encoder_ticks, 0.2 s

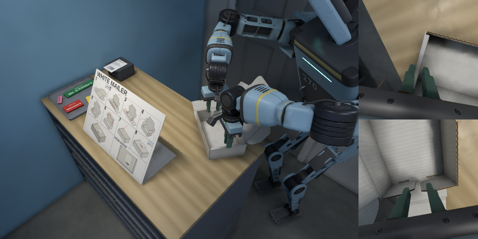R joints 125 30 -106 98 95 -78 -20, 511 -132 76, 0 -2 -100, 100 -6 0, 33. L joints 132 16 -114 88 -79 78 64, 531 85 90, 2 14 -99, -7 -99 -14, 15. Torso joints 403. Base. Camera 863 635 836, -17 -69 -71, -97 26 -2
3468,2388,845,3166,3125,1158,1825,33,3548,2226,750,3052,1152,2935,2778,15,403,0,0,2048

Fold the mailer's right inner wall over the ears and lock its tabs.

3466,2387,844,3164,3124,1160,1823,34,3538,2270,773,3064,1159,2898,2752,30,403,0,0,2048
